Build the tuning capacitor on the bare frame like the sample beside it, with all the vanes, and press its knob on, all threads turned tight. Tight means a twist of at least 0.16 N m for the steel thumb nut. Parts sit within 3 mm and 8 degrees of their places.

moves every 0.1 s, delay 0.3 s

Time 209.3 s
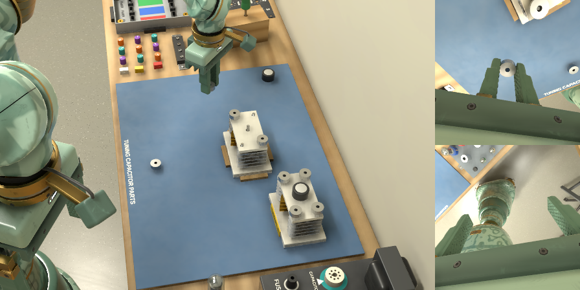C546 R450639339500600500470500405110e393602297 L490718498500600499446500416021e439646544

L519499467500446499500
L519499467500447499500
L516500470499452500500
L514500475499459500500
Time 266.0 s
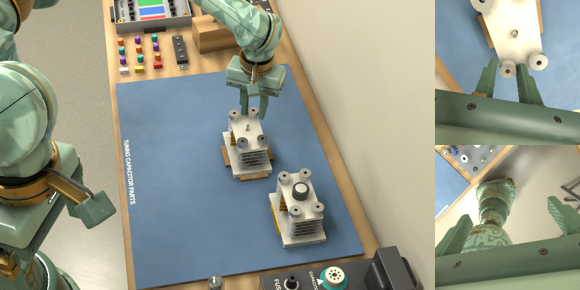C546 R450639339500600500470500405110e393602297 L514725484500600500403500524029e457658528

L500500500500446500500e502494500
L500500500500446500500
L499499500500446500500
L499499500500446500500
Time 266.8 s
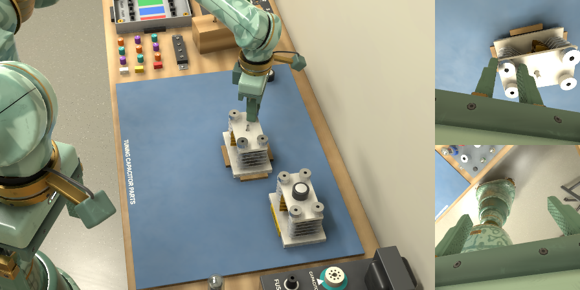C546 R450639339500600500470500405110e393602297 L514724484501600500486500401029e458655529

L500499500500458500500
L500500500500472500471
L500500500500496500500
L499500500500520500500
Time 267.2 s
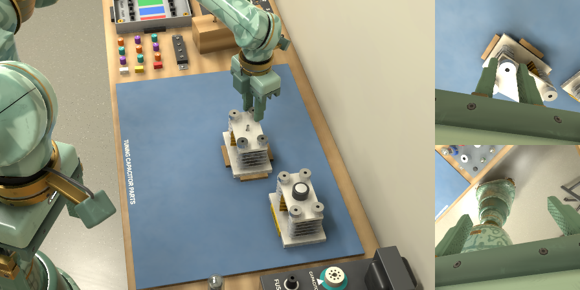C546 R450639339500600500470500405110e393602297 L514724484501600500561499421029e458654529

L500499500500540500500
L500499500500553500500
L500499500500557500500
L500499499500558500500e500500500
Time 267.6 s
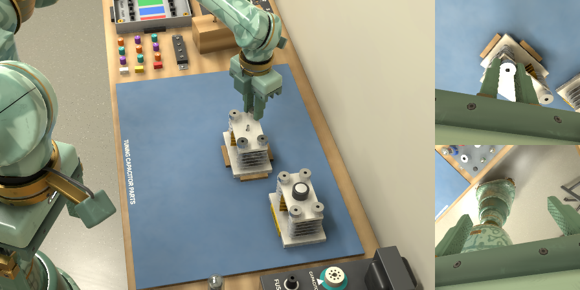C546 R450639339500600500470500405110e393602297 L514724484501600500555500417021e458654529

L500500499500558500500
L500500499500559500500
L499500499500558500500
L499500499500558500500
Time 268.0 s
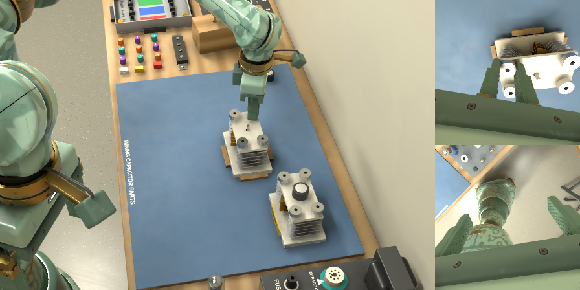C546 R450639339500600500470500405110e393602297 L514724484501600500483500401021e458655529

L499500499500558500500
L499500499500558500500
L499500499500559500500
L499500499500559500500
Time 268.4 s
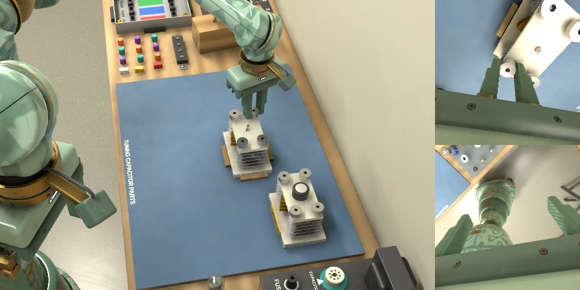C546 R450639339500600500470500405110e393602297 L514725484500600500413500451021e457656529

L499500499500558500500
L499500499500558500500e501500499
L499500499500558500500
L499500499500557500500
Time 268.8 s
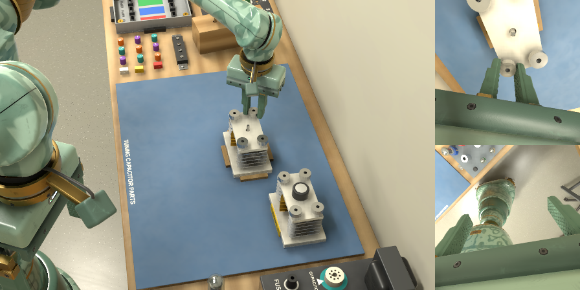C546 R450639339500600500470500405110e393602297 L514725484500600500407500538021e457658529

L499500499500546500500
L499500499500533500500
L498500499500518500500
hold
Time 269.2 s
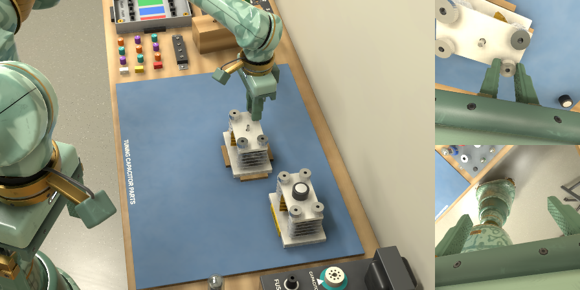C546 R450639339500600500470500405110e393602297 L514725484500600500470500595021e457659528

hold
hold
L499500500500506501500
L499500499500514501500
L499500500500521500500
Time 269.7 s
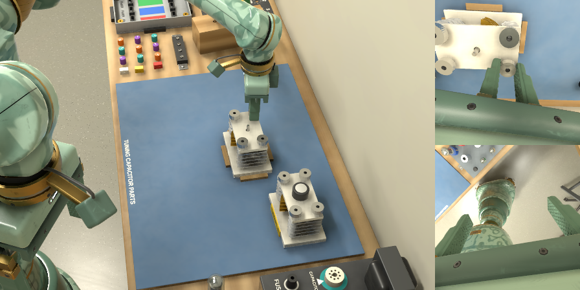C546 R450639339500600500470500405110e393602297 L514725484501600500501500600021e457659528

L499500500500525500500
L499499500500523500500
L499499500500517500500
L499499500500509500500
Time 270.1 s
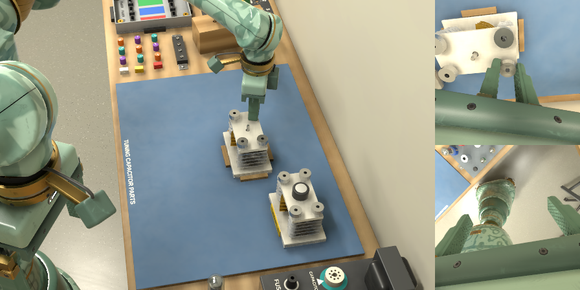C546 R450639339500600500470500405110e393602297 L514725484500600500520500598021e457660528

L499499500500504500500
hold
hold
L499499500500501500510
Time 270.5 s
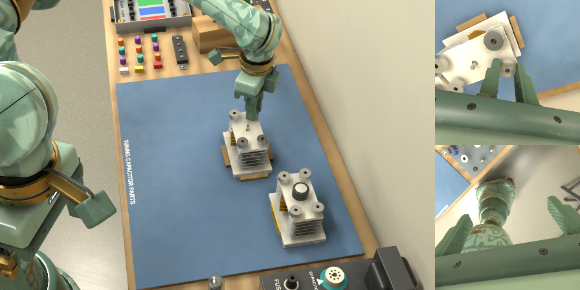C546 R450639339500600500470500405110e393602297 L514725484500600500543500590021e457660528

hold
L499499500500500500500
L500494500
L501488503500498500500
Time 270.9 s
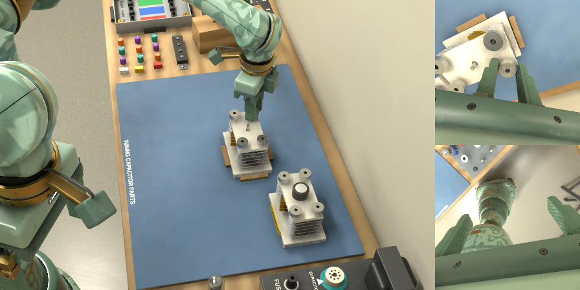C546 R450639339500600500470500405110e393602297 L514725484500600500545500590031e457660528

L503485513500491500500
L505487525500482500500
L509492542500471500500
L513497554500462500512
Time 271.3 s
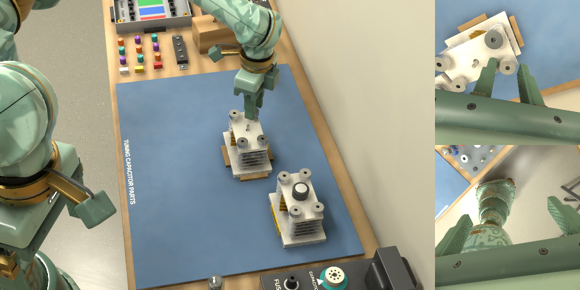C546 R450639339500600500470500405110e393602297 L514722485500600500544500590031e456659529

L514502560500458500500
L513506561500457500500
L513518560500458500500
L513529559501459500500
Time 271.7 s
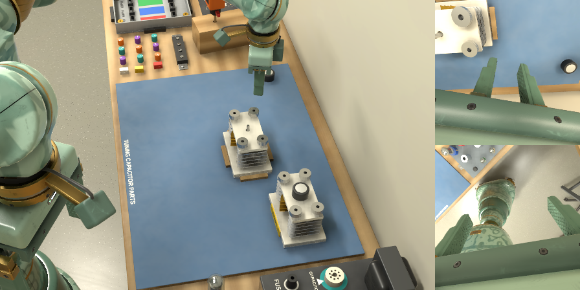C546 R450639339500600500470500405110e393602297 L518718502500600500503500600042e453655533

L511533547501467499500
L508531533501477499500
L504520518501488500500
L501509506501496500500
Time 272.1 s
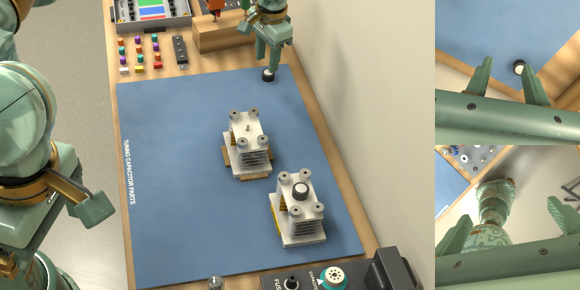C546 R450639339500600500470500405110e393602297 L524726528499600499442500581043e453657533

hold
hold
hold
L500503499
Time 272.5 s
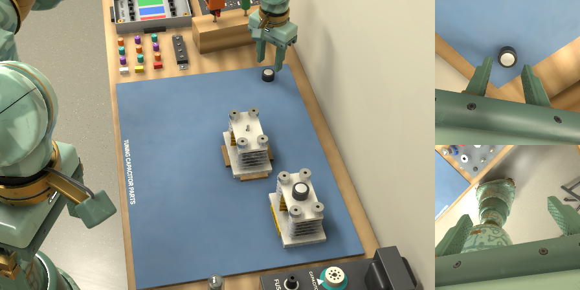C546 R450639339500600500470500405110e393602297 L526735538500600499425500566043e457662528

L499507498500500499500
L499513499
L499517500
L500514499
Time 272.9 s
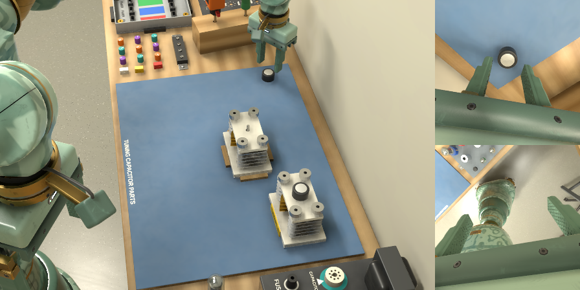C546 R450639339500600500470500405110e393602297 L526736538500600500425500566043e457662527

L500510500
L499505500
L499501500500500500460
L500500500500500500460
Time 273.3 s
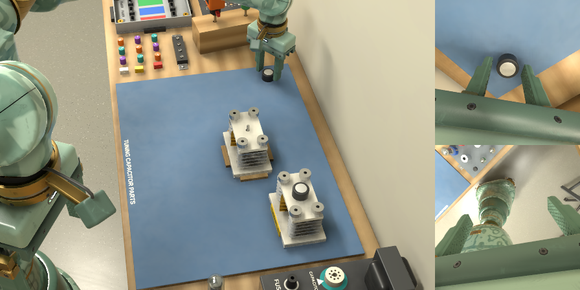C546 R450639339500600500470500405110e393602297 L526741537500600499425501566043e458665525

L500500500500500500460
hold
L500498500
L500492500
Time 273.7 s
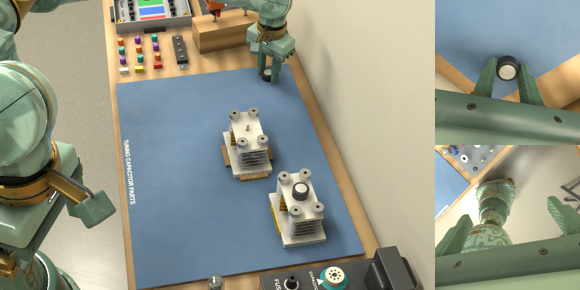C546 R450639339500600500470500405110e393602297 L526744537500600499425501566030e458666525

L499482498e496487510
L497466491
L494454480
L489453464
L485459450
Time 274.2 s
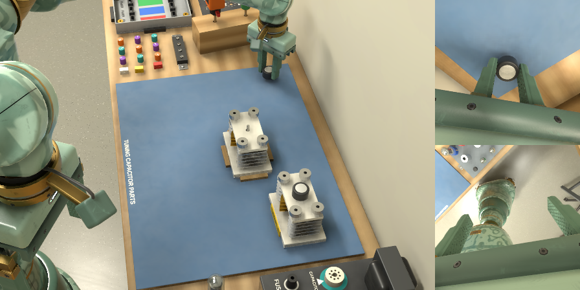C546 R450639339500600500470500405110e393602297 L526740537501600500425501566030e457663527

L483473442
L482487439
L482495439
L483499439
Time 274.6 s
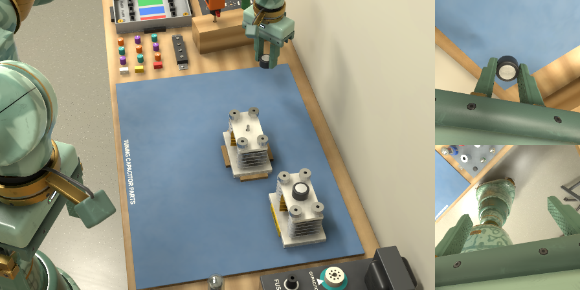C546 R450639339500600500470500405110e393601297 L522721522501600500425501566030e451654535

L483500437
L483499439
L484499445e518504482
L486500454
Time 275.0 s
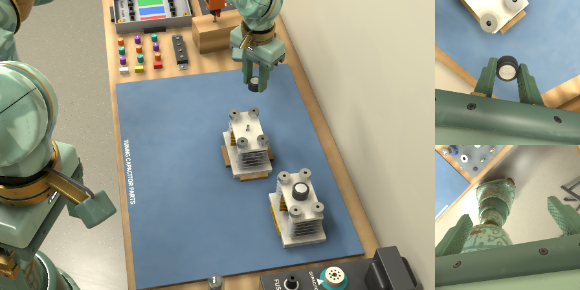C546 R450639339500600500470500405110e393601297 L515717499501600500425501566030e452654534

L492500471
L496500486
L498499496
L499499499
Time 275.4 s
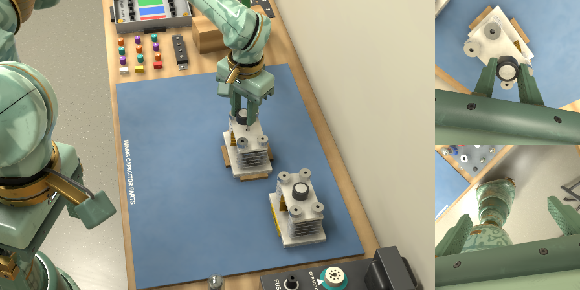C546 R450639338500600500470500405110e393602297 L507717472501600500425500566030e460656527

hold
hold
L502500503
L505501507
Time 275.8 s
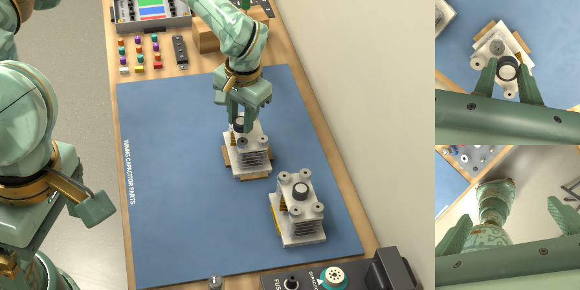C546 R450639339500600500470500405110e393602297 L506717468500600500425501566030e461657525

L508503510
L509506511
L506507508
L503506504
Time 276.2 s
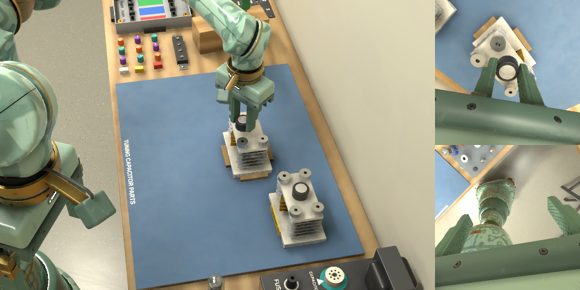C546 R450639339500600500470500405110e393602297 L508718470500600499425500566030e461657525

L501505502
L500504500
L500502500
hold
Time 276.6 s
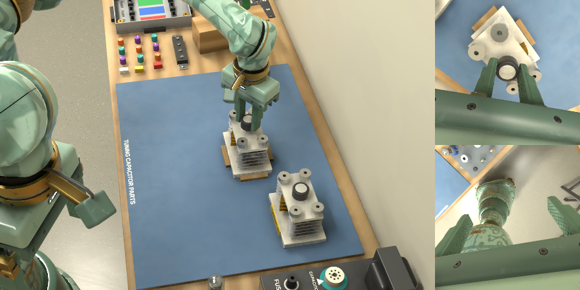C546 R450639339500600500470500405110e393602297 L510721473500600499425501566030e460658525

L499500500
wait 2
L500502500
L500505500
L500507500
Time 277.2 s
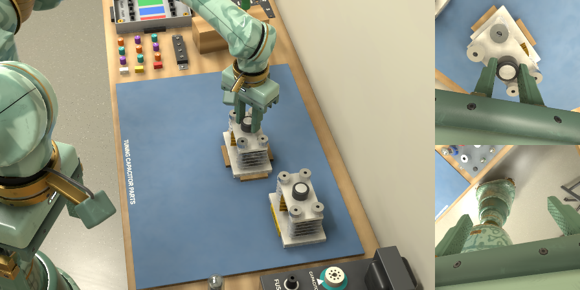C546 R450639339500600500470500405110e393602297 L510722473500600499425501566030e460659525

L499509500
L499512500
L499513500
hold
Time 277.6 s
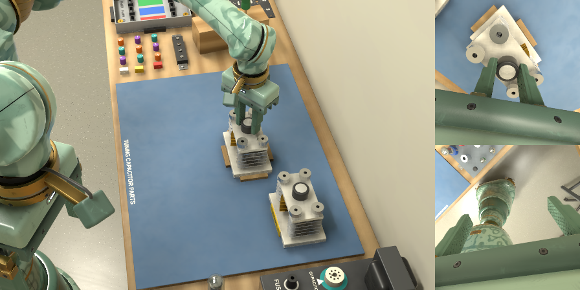C546 R449639338500600500470500405110e393602297 L510723473501600499425501566030e460659525

hold
L499516500
L499518500
L499518500
hold
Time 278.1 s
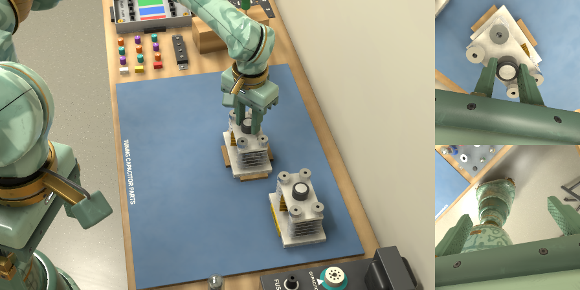C546 R449639338500600500470500405110e393602297 L510723473501600500425501566030e460659525

hold
L499515500
L499511500
L499506500
L499501500
L500500500
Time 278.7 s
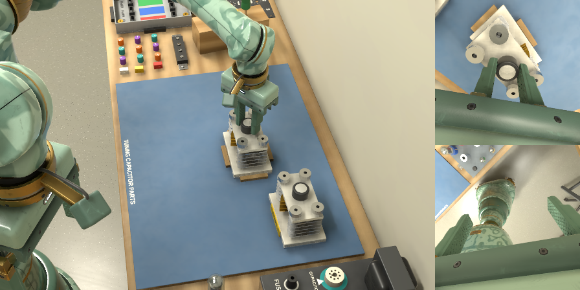C546 R449639338500600500470500405110e393602297 L510723473501600500425501566030e460659525

L500499500
hold
hold
R500500500 L499499500500500501510
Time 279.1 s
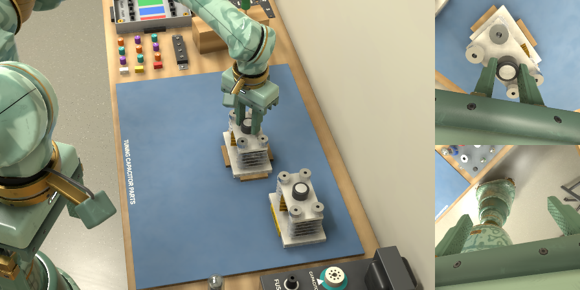C546 R450639338500600500470500405110e393602297 L510723473501600500425501566030e460659525

hold
hold
L500500500
L500499500
L500493500
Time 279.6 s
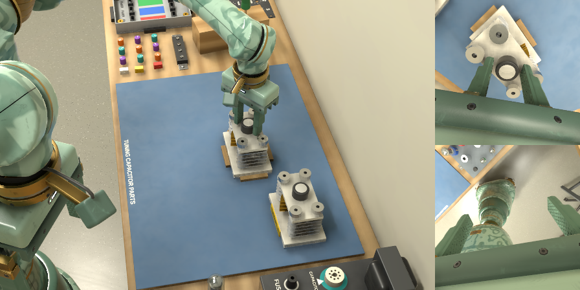C546 R450639338500600500470500405110e393602297 L510723473500600499425501566040e460659525

L499484500
L499471500
L498460499
L492458498
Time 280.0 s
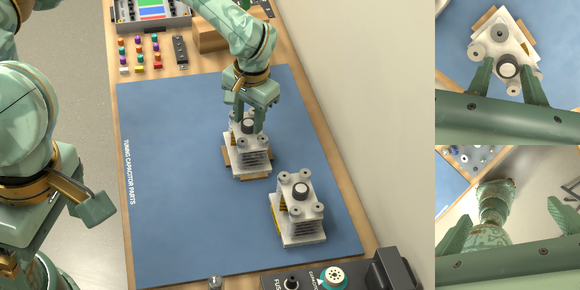C546 R450639339500600500470500405110e393602297 L510722473500600499425500566040e460659525

L485462495500500500520
L480475493
L478487492
L483495494
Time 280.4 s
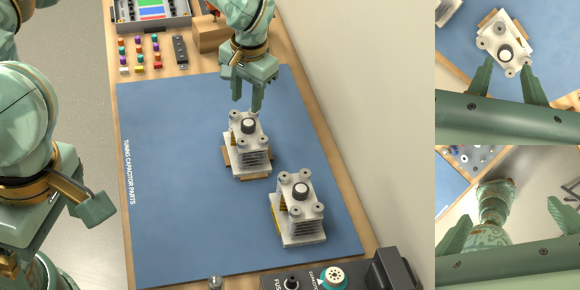C546 R450639339500600500470500405110e393602297 L509706472500600499425501566040e460652527

L491499497
L496500498
hold
hold
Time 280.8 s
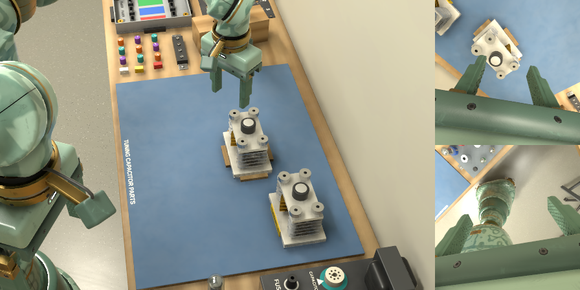C546 R450639338500600500470500405110e393602297 L500699469501600499425501566060e459649529

hold
hold
hold
hold
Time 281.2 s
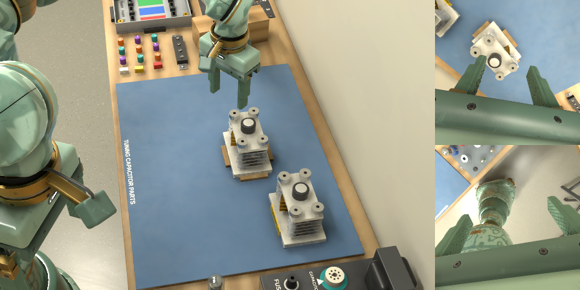C546 R450639339500600500470500405110e393602297 L499699469500600499425501566060e459649529

hold
hold
hold
hold
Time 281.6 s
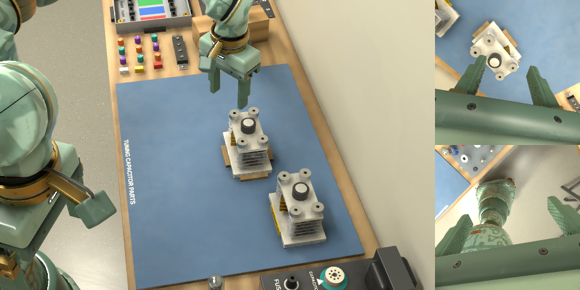C546 R450639339500600500470500405110e393602297 L500699469500600499425501566060e459649529

done
